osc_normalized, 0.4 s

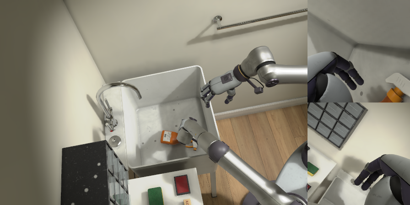R 446 74 746, 12 13 -98, 71 68 18, 61, tips 16 13 137, 26 90 138, 5 91 138, -15 91 134. L 694 27 112, 29 12 -95, -31 95 2, 50, tips 17 -18 137, 25 -84 138, 6 -85 138, -15 -85 134. Camera 104 646 1864, 42 -33 -84, -79 -58 -16

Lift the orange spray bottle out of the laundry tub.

[-0.121, 0.108, 0.042, 0.009, -0.020, 0.083, -0.16, 0.000, 0.000, 0.000, 0.000, 0.000, 0.000, 0.000, 0.000, 0.000, 0.000, 0.000, 0.000, 0.014, -0.001, -0.161, 0.028, -0.051, -0.016, 0.04, 0.000, 0.000, 0.000, 0.000, 0.000, 0.000, 0.000, 0.000, 0.000, 0.000, 0.000, 0.000]
